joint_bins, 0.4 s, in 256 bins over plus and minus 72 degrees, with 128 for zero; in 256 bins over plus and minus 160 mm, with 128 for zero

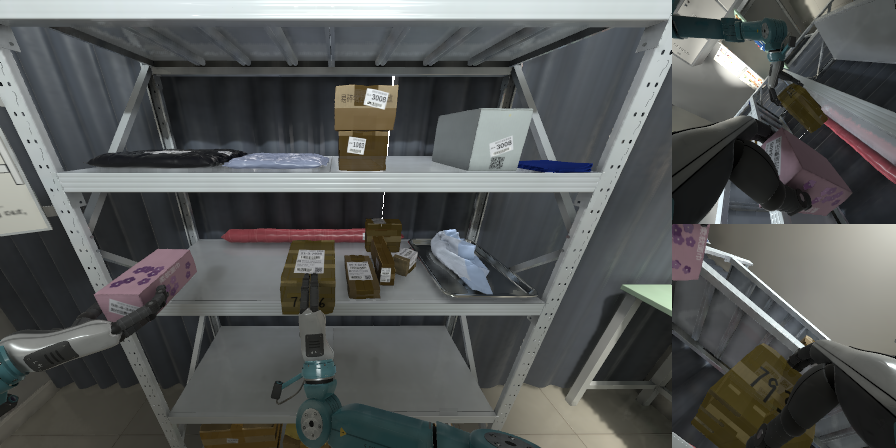R joints 51 1 -84 70 -88 -79 114, 567 61 76, 99 8 8, -8 0 100, 95, tips 17 -14 122, 21 96 125, 4 96 126. L joints -17 54 31 122 -55 31 30, 470 365 151, 100 -1 9, 1 100 0, 69, tips 16 -6 125, 22 -89 126, 5 -90 125. Torso joints 381. Base. Head 0 22. Camera 139 1 425, 93 0 -37, 0 -100 0

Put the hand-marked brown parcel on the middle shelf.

127 150 123 166 112 121 116 214 127 127 128 128 128 128 128 128 128 128 128 128 128 128 128 128 143 128 128 128 128 128 128 128 128 128 128 128 128 128 128 128
